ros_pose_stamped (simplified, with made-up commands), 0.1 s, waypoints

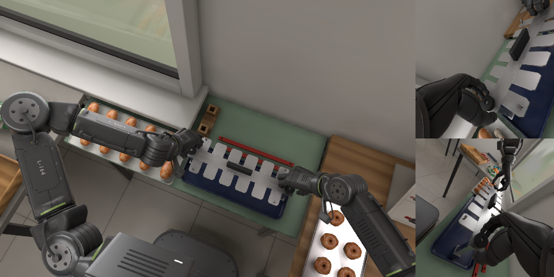R 435 -212 925, 0 -1 -100, 14 99 -1, 37, tips 12 14 104, 20 64 105, 6 64 105, -8 33 55, -18 33 49. L 431 107 927, -1 1 -100, -92 39 1, 36, tips 13 -15 105, 20 -63 105, 6 -64 105, -9 -34 55, -18 -33 49. Base. Camera 172 -74 1839, 32 15 -93, 39 -92 -2
right_pose: {position: {x: 0.4349, y: -0.2121, z: 0.9253}, orientation: {x: 0.070, y: 0.998, z: -0.005, w: 0.002}}
right_gripper: {position: 0.0368}
right_thumb: {thumb_x: 0.0123, thumb_y: 0.0143, thumb_z: 0.1040}
right_index: {index_x: 0.0200, index_y: 0.0637, index_z: 0.1053}
right_middle: {middle_x: 0.0057, middle_y: 0.0638, middle_z: 0.1050}
right_ring: {ring_x: -0.0084, ring_y: 0.0334, ring_z: 0.0552}
right_little: {little_x: -0.0182, little_y: 0.0331, little_z: 0.0487}
left_pose: {position: {x: 0.4305, y: 0.1070, z: 0.9270}, orientation: {x: 0.552, y: -0.834, z: -0.006, w: 0.001}}
left_gripper: {position: 0.0356}
left_thumb: {thumb_x: 0.0128, thumb_y: -0.0152, thumb_z: 0.1047}
left_index: {index_x: 0.0203, index_y: -0.0631, index_z: 0.1051}
left_middle: {middle_x: 0.0056, middle_y: -0.0636, middle_z: 0.1053}
left_ring: {ring_x: -0.0085, ring_y: -0.0339, ring_z: 0.0555}
left_little: {little_x: -0.0183, little_y: -0.0330, little_z: 0.0494}
base: {forward: 0.0000, left: 0.0000, turn_left: 0.000}

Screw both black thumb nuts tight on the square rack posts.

right_pose: {position: {x: 0.4362, y: -0.2111, z: 0.9257}, orientation: {x: -0.301, y: 0.954, z: 0.003, w: 0.002}}
right_gripper: {position: 0.0370}
right_thumb: {thumb_x: 0.0124, thumb_y: 0.0138, thumb_z: 0.1040}
right_index: {index_x: 0.0200, index_y: 0.0641, index_z: 0.1053}
right_ring: {ring_x: -0.0085, ring_y: 0.0335, ring_z: 0.0545}
right_little: {little_x: -0.0174, little_y: 0.0332, little_z: 0.0482}
left_pose: {position: {x: 0.4321, y: 0.1053, z: 0.9282}, orientation: {x: 0.818, y: -0.575, z: 0.000, w: 0.000}}
left_gripper: {position: 0.0353}
left_thumb: {thumb_x: 0.0127, thumb_y: -0.0154, thumb_z: 0.1047}
left_index: {index_x: 0.0203, index_y: -0.0630, index_z: 0.1051}
left_middle: {middle_x: 0.0056, middle_y: -0.0637, middle_z: 0.1053}
left_ring: {ring_x: -0.0086, ring_y: -0.0342, ring_z: 0.0546}
left_little: {little_x: -0.0181, little_y: -0.0330, little_z: 0.0495}
base: {forward: -0.0001, left: -0.0006, turn_left: 0.000}
